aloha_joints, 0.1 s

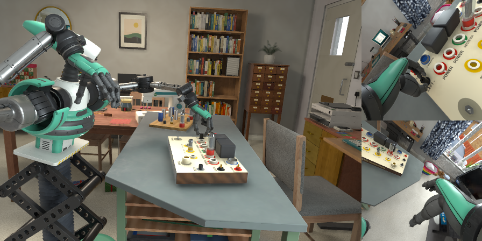R joints 131 91 -65 127 -79 104 -142, 341 -327 289, 1 0 -100, 100 0 1, 96, tips 15 -12 123, 21 106 124, 4 106 125, -13 107 122, -28 104 102. L joints 109 51 -95 96 73 -62 41, 619 183 74, -1 -1 -100, -98 18 1, 20, tips 15 -29 124, 24 -64 125, 7 -64 125, -10 -41 61, -22 -39 55. Torso joints 196. Base. Camera 684 -1038 433, -13 96 -24, 99 15 5
[1.909, 0.885, -1.659, 1.674, 1.280, -1.077, 0.708, 0.21, 0.015, -0.029, 0.124, 0.024, -0.064, 0.125, 0.007, -0.064, 0.125, -0.010, -0.041, 0.061, -0.022, -0.039, 0.055, 2.279, 1.585, -1.127, 2.222, -1.374, 1.821, -2.482, 1.00, 0.015, -0.012, 0.123, 0.021, 0.106, 0.124, 0.004, 0.106, 0.125, -0.013, 0.107, 0.122, -0.028, 0.104, 0.102, 0.196, 0.000, 0.000, 0.000]

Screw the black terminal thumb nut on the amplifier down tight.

[1.920, 0.779, -1.669, 1.676, 1.097, -1.350, 1.264, 0.21, 0.015, -0.029, 0.124, 0.024, -0.064, 0.125, 0.007, -0.065, 0.125, -0.010, -0.041, 0.063, -0.022, -0.039, 0.057, 2.280, 1.586, -1.126, 2.221, -1.374, 1.820, -2.483, 1.00, 0.015, -0.012, 0.123, 0.021, 0.106, 0.124, 0.004, 0.106, 0.125, -0.013, 0.107, 0.122, -0.028, 0.104, 0.102, 0.196, 0.000, 0.000, 0.000]
